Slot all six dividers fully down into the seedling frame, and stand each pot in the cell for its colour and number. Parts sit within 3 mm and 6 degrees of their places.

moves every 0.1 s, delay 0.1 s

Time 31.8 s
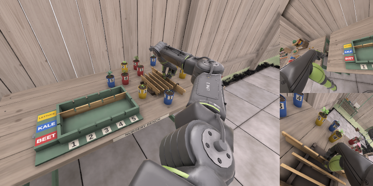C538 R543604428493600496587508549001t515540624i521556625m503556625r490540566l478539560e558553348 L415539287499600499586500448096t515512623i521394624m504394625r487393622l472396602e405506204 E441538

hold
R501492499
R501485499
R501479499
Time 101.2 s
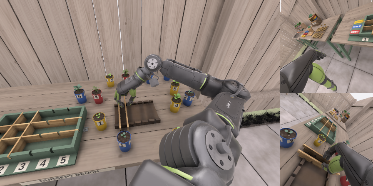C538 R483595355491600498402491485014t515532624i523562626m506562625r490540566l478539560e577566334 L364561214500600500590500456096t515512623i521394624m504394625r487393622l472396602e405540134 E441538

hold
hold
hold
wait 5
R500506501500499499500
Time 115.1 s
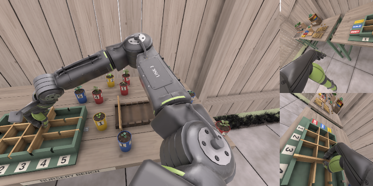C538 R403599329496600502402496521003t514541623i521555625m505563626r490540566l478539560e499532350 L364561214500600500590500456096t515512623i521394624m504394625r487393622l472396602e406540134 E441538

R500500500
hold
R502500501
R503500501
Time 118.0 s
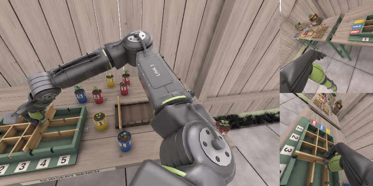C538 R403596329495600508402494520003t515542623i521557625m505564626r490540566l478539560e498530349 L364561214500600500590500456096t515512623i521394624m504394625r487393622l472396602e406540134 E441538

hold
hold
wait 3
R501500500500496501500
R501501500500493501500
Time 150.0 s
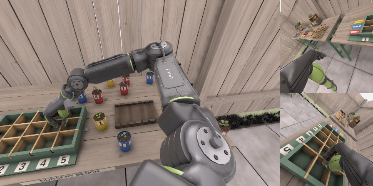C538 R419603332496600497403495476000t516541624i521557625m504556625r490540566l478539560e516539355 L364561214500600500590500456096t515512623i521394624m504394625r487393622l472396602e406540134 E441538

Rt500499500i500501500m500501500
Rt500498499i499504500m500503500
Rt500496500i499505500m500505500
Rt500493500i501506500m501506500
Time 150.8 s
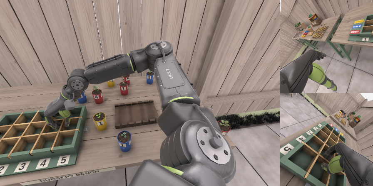C538 R420604332496600497403495476016t515532624i523563626m505563625r490540566l478539560e516539355 L364561214500600500590500456096t515512623i521394624m504394625r487393622l472396602e406540134 E441538

hold
R501490499t500487500i501512500m500512500
R501479499t499475500i501523500m500523500
R502466500t500477500i500522500m500523500
R503457502500501500500e507485497
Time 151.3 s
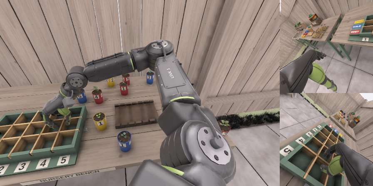C538 R420601332496600497403495476030t515525624i524570626m506570625r490540566l478539560e517538355 L364561214500600500590500456096t515512623i521394624m504394625r487393622l472396602e406540134 E441538

R509455510500503500500e514485497
R518460519501506499500t500498500e520490498
R527475531501508499500e529500500
R532490539500508499500e533510501
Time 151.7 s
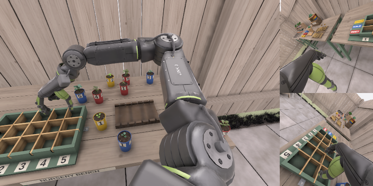C538 R423582337496600497402496481067t515506624i523587626m506588625r490540566l478539560e523532354 L364561214500600500590500456096t515512623i521394624m504394625r487393622l472396602e406540134 E441538

R535499543500508499500e534514500
R535499542501508499500e532513498
R535499541501508499500e530513497
R535499541500509499500e528513496
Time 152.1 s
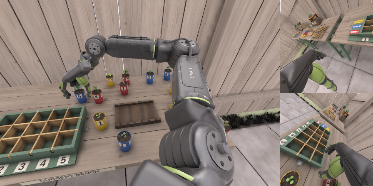C538 R437579354497600498400497493067t515505624i523587626m506588625r490540566l478539560e537537354 L364561214500600500590500456096t515512623i521394624m504394625r487393622l472396602e406540134 E441538

R535499542501509499500
R534499542501508499500
R534498542501508499500
R534499541500509499500
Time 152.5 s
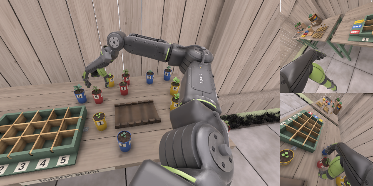C538 R453579372498600499400498506067t515505624i523587626m506588625r490540566l478539560e548543352 L364560214500600500590500456096t515512623i521394624m504394625r487393622l472396602e406540134 E441538

R534499541500509499500
R534499541501508498500
R531501538501507499500
R526503533501505499500
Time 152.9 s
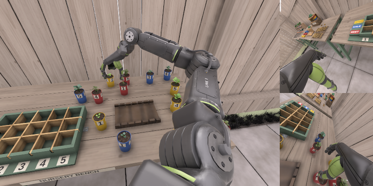C538 R468579390499600500402499518067t515505624i523587626m506588625r490540566l478539560e554547350 L364560214500600500590500456096t515512623i521394624m504394625r487393622l472396602e405540134 E441538

R518506522501503499500
R510509511
R504506504
hold
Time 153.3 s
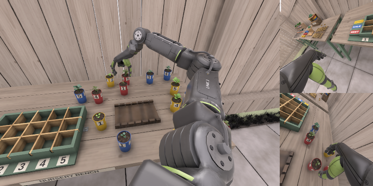C538 R476582400500600500403500523067t515505624i523587626m506588625r490540566l478539560e555549350 L364560214500600500590500456096t515512623i521394624m504394625r487393622l472396602e405540134 E441538

hold
hold
R500499499
hold
R499499498
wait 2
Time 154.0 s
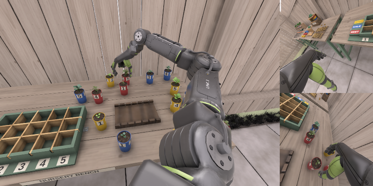C538 R476583401500600500403500523067t515505624i523587626m506588625r490540566l478539560e555549350 L364560214500600500590500456096t515512623i521394624m504394625r487393622l472396602e405540134 E441538

hold
R501503494
R501509490499500501500
R501519492
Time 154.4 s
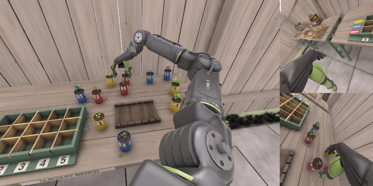C538 R476584400500600500403500523067t515505624i523587626m506588625r490540566l478539560e556549350 L364560214500600500590500456096t515512623i521394624m504394625r487393622l472396602e406540134 E441538

R501526497
R501526499
R500522499
R499516499
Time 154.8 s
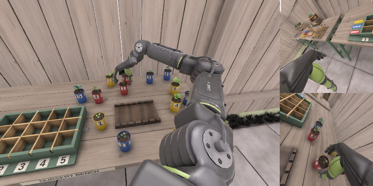C538 R477595398500600499403500523067t515505624i523587626m506588625r490540566l478539560e558552348 L364560214500600500590500456096t515512623i521394624m504394625r487393622l472396602e405540134 E441538

R500510499
R500505499
hold
hold
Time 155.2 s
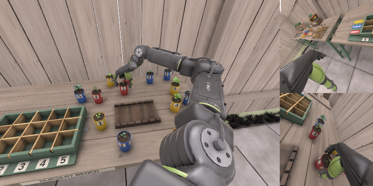C538 R477599398500600499403500523067t515505624i523587626m506588625r490540566l478539560e558552348 L364560214500600500590500456096t515512623i521394624m504394625r487393622l472396602e405540134 E441538

hold
Rt501510500i498495500m498496500
hold
Rt501510500i499495500
Rt501507500i499495500m499497500
Ri500495500m500497500
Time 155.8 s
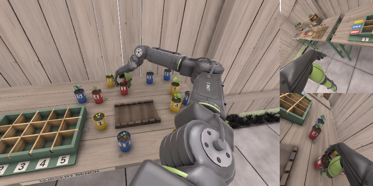C538 R477599398500600499403500523055t516514624i522583626m504585625r490540566l478539560e558552348 L364560214500600500590500456096t515512623i521394624m504394625r487393622l472396602e405540134 E441538

Ri500495500m500497500
Rt500502500i500495500m500497501
Rt500504500m500497501
Rm500497500
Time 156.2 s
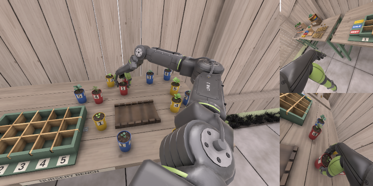C538 R477599398500600499403500523046t517518625i522578626m504581626r490540566l478539560e558552348 L364560214500600500590500456096t515512623i521394624m504394625r487393622l472396602e405540134 E441538

Rm500496499
Rm500496499
hold
R500497500
R500489500
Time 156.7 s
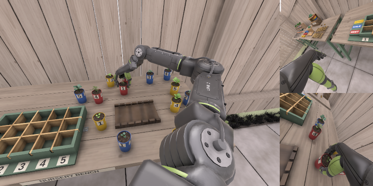C538 R477599398500600499403500523045t517518625i521578626m504578626r490540566l478539560e558552348 L364560214500600500590500456096t515512623i521394624m504394625r487393622l472396602e405540134 E441538

R500478499
R500464498
R499453497
R492449491500502500500
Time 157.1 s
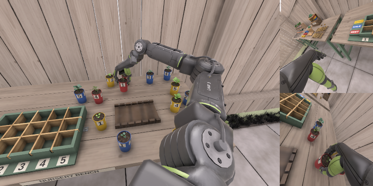C538 R477593398500600499403500523045t517518625i521578626m504578626r490540566l478539560e558551348 L364560214500600500590500456096t515512623i521394624m504394625r487393622l472396602e405540134 E441538

R483454484500503499500
R471469474500504499500
R461485467500504500500
R457495464500504500500
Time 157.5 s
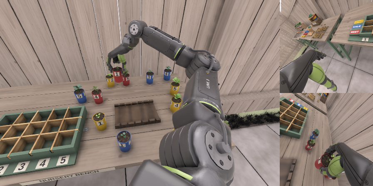C538 R469573392500600500404500528045t517518625i521578626m504578626r490540566l478539560e553547351 L364560214500600500590500456096t515512623i521394624m504394625r487393622l472396602e405540134 E441538

R457498463500504500500e480485505
R458499463500504500500e477484505
R458498464500504500500e472484505
R458499463499504500500e469483504
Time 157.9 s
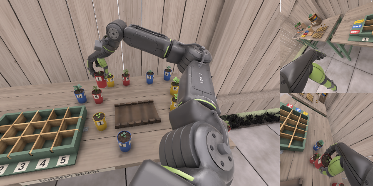C538 R453572379500600500405500533045t517518625i521578626m504578626r490540566l478539560e544541353 L364560214500600500590500456096t515512623i521394624m504394625r487393622l472396602e406540134 E441538

R458499463500504501500e466481502
R458498464500504501500
R458499464500504500500
R458499464500504500500
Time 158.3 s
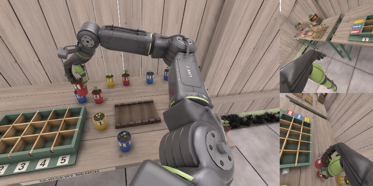C538 R432572362500600500408500539045t517518625i521578626m504578626r490540566l478539560e530533354 L364561214500600500590500456096t515512623i521394624m504394625r487393622l472396602e406540134 E441538

R458498464500504501500e456482492
R458498463500504501500
R459498464500504500500
R459499464499504500500
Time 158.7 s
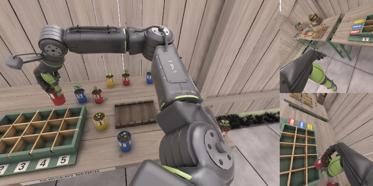C538 R413571346500600500410500544045t517518625i521578626m504578626r490540566l478539560e510526351 L364561214500600500590500456096t515512623i521394624m504394625r487393622l472396602e406540134 E441538

R459499464500504501500e451489478
R459499464500504501500e453489474
R459497464500504501500
R459498465500504500500
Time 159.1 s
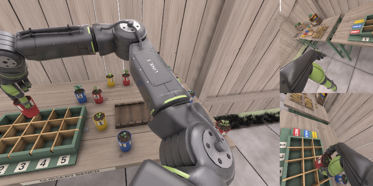C538 R394572331500600500413500550045t517518625i521578626m504578626r490540566l478539560e489522342 L364561214500600500590500456096t515512623i521394624m504394625r487393622l472396602e406540134 E441538

R459499465500504500500
R459501465500504501500
R461504466500504501500e459506458
R468515472500504501500
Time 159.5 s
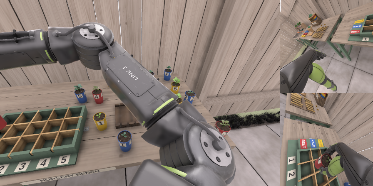C538 R376572315501600499417501555045t517518625i521578626m504578626r490540566l478539560e470523327 L364561214500600500590500456096t515512623i521394624m504394625r487393622l472396602e406540134 E441538

R477525480
R488526490500501501500
R496519498
R501509501
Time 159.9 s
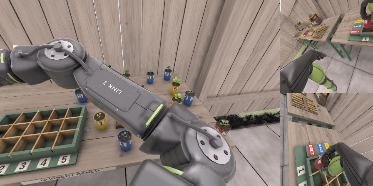C538 R365581306500600500419501558045t517518625i521578626m504578626r490540566l478539560e459528316 L364561214500600500590500456096t515512623i521394624m504394625r487393622l472396602e406540135 E441538

hold
R502499500
hold
hold
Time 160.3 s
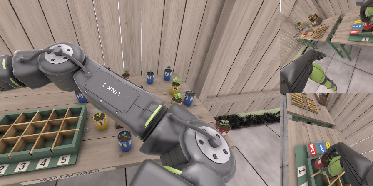C538 R364584306500600500419500558045t517518625i521578626m504578626r490540566l478539560e458530316 L364560214500600500590500456096t515512623i521394624m504394625r487393622l472396602e406540134 E441538

hold
R502498501
R503498502
hold
hold
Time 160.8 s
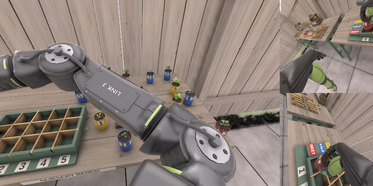C538 R365584306500600500419500558045t517518625i521578626m504578626r490540566l478539560e458530316 L364561214500600500590500456096t515512623i521394624m504394625r487393622l472396602e406540134 E441538

hold
hold
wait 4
R502506500
R503513500
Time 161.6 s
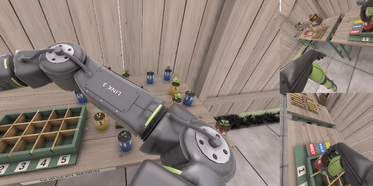C538 R365584306500600500419500558045t517518625i521578626m504578626r490540566l478539560e459530317 L364561214500600500590500456096t515512623i521394624m504394625r487393622l472396602e406540135 E441538

R503520500
R501522500e497508499
R501519500
R501513500
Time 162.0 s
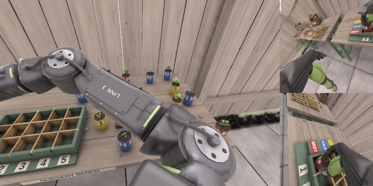C538 R365593306500600500419500558045t517518625i521578626m504578626r490540566l478539560e458533317 L364561214500600500590500456096t515512623i521394624m504394625r487393622l472396602e406540134 E441538

R502508500
R502505501
hold
hold
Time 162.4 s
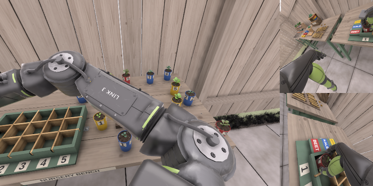C538 R365597306500600500419500558045t517518625i521577626m504577626r490540566l478539560e458535318 L364560214500600500590500456096t515512623i521394624m504394625r487393622l472396602e406540135 E441538

R501499500
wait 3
Rt500502500i500499500m500499500
Rt499500500i500499500m500499500
Rt500498500i500502500m500502500
Rt500496500i500505500m500505500
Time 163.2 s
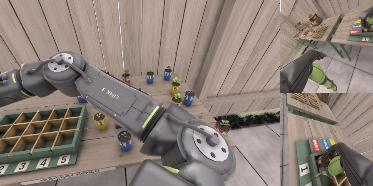C538 R365597306500600500419500558045t517517625i522578626m504578626r490540566l478539560e457535318 L364560214500600500590500456096t515512623i521394624m504394625r487393622l472396602e406540135 E441538

Rt500491500i500508500m500509500
Rt499493500i501505500m501505500
Rt499496499i502502499m502502499
hold
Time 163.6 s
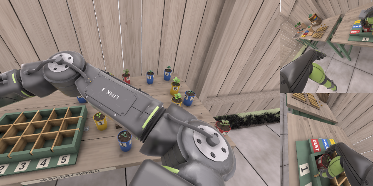C538 R365597306500600500419500558061t516509625i522585626m504585626r490540566l478539560e457535318 L364560214500600500590500456096t515512623i521394624m504394625r487393622l472396602e406540135 E441538

Rm501500500
hold
Rm501500500
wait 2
R502490500t499496500i500503500m500503500
R502479500
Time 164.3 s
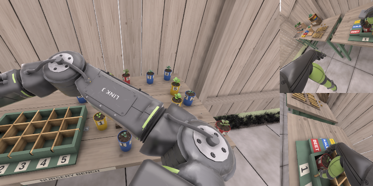C538 R365597306500600500419500558061t516509624i523585625m506585625r490540566l478539560e457535318 L364560214500600500590500456096t515512623i521394624m504394625r487393622l472396602e406540135 E441538

R504465502i500503500
R508458506t500499500m500501500
R520464518e518479516
R531477531499500501500e530482530
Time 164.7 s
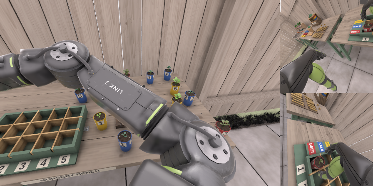C538 R366584307500600500419500558067t515505624i524588625m506588625r490540566l478539560e460529319 L364560214500600500590500456096t515512623i521394624m504394625r487393622l472396602e406540135 E441538

R538489538498500501500e537490538
R541497540498500501500e540496538
R541498540498501501500e542498535
R541499539498501501500e543501531
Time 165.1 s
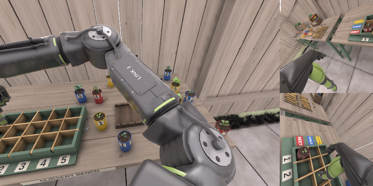C538 R383578324498600497419500558068t515505624i524588625m506588625r490540566l478539560e475524333 L364561214500600500590500456096t515512623i521394624m504394625r487393622l472396602e406540134 E441538

R540498539498500501500e544504528
R541499539e545508526
R541499540498500501500e545508522
R540499540498500501500e546508518
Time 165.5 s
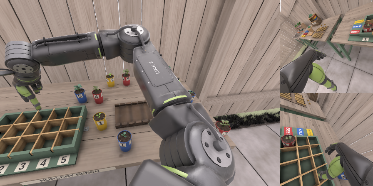C538 R398578339496600495419500559068t515505624i524588625m506588625r490540566l478539560e495526346 L364560214500600500590500456096t515512623i521394624m504394625r487393622l472396602e406540134 E441538

R541500540498500501500e545511515
R541499539e544513512
R540499539498500501500e543514509
R540499539498500501500e541514506
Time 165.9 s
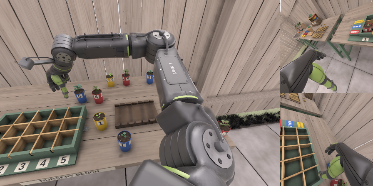C538 R418578358494600492419500559068t515505624i524588625m506588625r490540566l478539560e515530353 L364560214500600500590500456096t515512623i521394624m504394625r487393622l472396602e406540134 E441538

R540499540499500501500
R540499539499500501500
R537500535498500501500
R532503531
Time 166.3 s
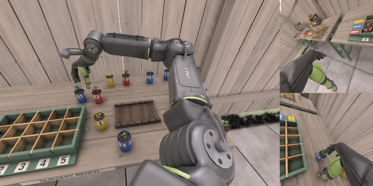C538 R435579375492599490419500559068t515505624i524588625m506588625r490540566l478539560e532537355 L364561214500600500590500456096t515512623i521394624m504394625r487393622l472396602e406540134 E441538

R522507521
R512509511
R505506504
hold
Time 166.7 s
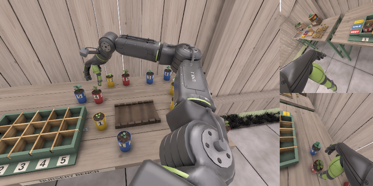C538 R443582382492599489419500559068t515505624i524588625m506588625r490540566l478539560e539542354 L364561214500600500590500456096t515512623i521394624m504394625r487393622l472396602e406540134 E441538

hold
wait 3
R499498498
hold
hold
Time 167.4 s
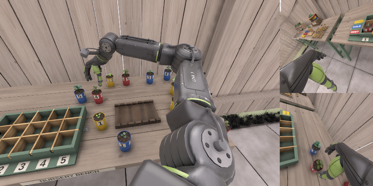C538 R443582382492599489419500559068t515505624i524588625m506588625r490540566l478539560e539542354 L364561214500600500590500456096t515512623i521394624m504394625r487393622l472396602e406540134 E441538

hold
R501505496500500501500
R502512493
R503521494
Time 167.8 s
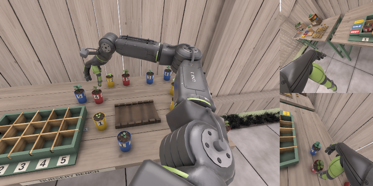C538 R443583382492599489419500559068t515505624i524588625m506588625r490540566l478539560e540542354 L364561214500600500590500456096t515512623i521394624m504394625r487393622l472396602e406540134 E441538

R501527496e502504500
R501527498
R500521499
R501516500
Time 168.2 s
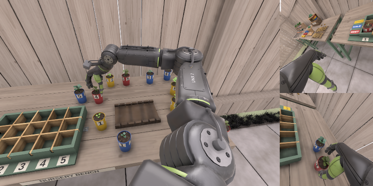C538 R443592380492599489419500559068t515505624i524588625m506588625r490540566l478539560e541544354 L364561214500600500590500456096t515512623i521394624m504394625r487393622l472396602e406540134 E441538

R501510500
R501504500
hold
R500499499
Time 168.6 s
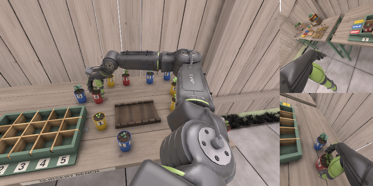C538 R443599380492599489419500559068t515505624i524588625m506588625r490540566l478539560e541546354 L364560214500600500590500456096t515512623i521394624m504394625r487393622l472396602e406540134 E441538

hold
Rt501509500i498495500m498496500
Rm498497501
Rt501509500i499495500m498497500
Rt501508500i499496500m499497500
Ri500496500m499496500
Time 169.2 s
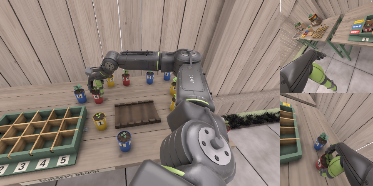C538 R443599380492599489419500559055t516514624i522583625m504585626r490540566l478539560e541546354 L364561214500600500590500456096t515512623i521394624m504394625r487393622l472396602e406540134 E441538

hold
Ri500497500m500497500
Rt500503500m500497500
Rt500504500m500497500
Rt500506499i499498500m500497500
